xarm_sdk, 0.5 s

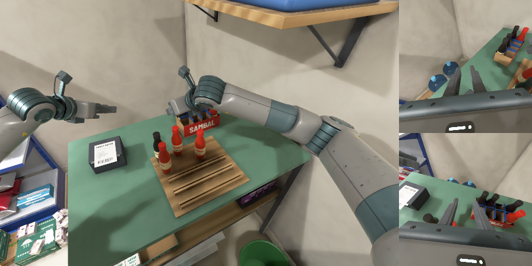R 728 40 1058, 66 41 -63, 53 -85 0, 44. L 738 288 1066, 77 -29 -57, -34 -94 1, 27. Base. Head -5 42. Camera 140 -5 1462, 74 -6 -67, -8 -100 0
right.set_servo_cartesian([727.7, 39.9, 1058.4, -179.9, -50.8, 31.9])
right.set_gripper_position(292)
left.set_servo_cartesian([738.3, 287.8, 1066.3, 179.3, -55.3, -19.5])
left.set_gripper_position(178)
base.move(0.0, 0.0, 0.0)
head.move(-4.6, 41.8)

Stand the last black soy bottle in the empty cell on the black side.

right.set_servo_cartesian([614.7, 92.8, 1043.6, -180.1, -50.9, 33.3])
left.set_servo_cartesian([738.5, 288.0, 1066.2, 179.4, -55.3, -19.6])
base.move(-0.1, 0.0, 0.0)
